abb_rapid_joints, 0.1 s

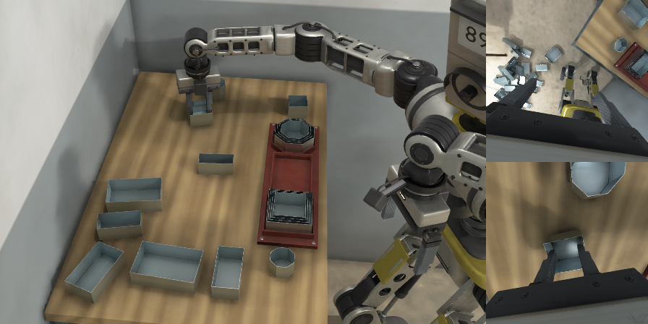R joints 81 64 -82 50 -93 88 -101, 474 -568 39, 0 0 -100, -100 4 0, 39. L joints -9 137 47 120 -36 88 -127, 283 191 303, 0 0 -100, 0 -100 0, 110. Torso joints 378. Base. Camera 709 741 1065, -19 -71 -68, -97 26 1
T_ROB_R: MoveAbsJ [80.9,63.6,-81.6,50.2,-93.3,87.5,-101.0], vmax, fine, tool0;
T_ROB_R: g_MoveTo 39.4;
T_ROB_L: MoveAbsJ [-9.4,136.9,46.6,119.7,-35.6,88.4,-126.9], vmax, fine, tool0;
T_ROB_L: g_MoveTo 110.0;
Set_torso [377.8];
Set_base [0.0,0.0,0.0];

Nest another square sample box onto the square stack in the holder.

T_ROB_R: MoveAbsJ [84.0,64.8,-81.0,53.2,-94.2,91.2,-99.2], vmax, fine, tool0;
T_ROB_R: g_MoveTo 50.4;
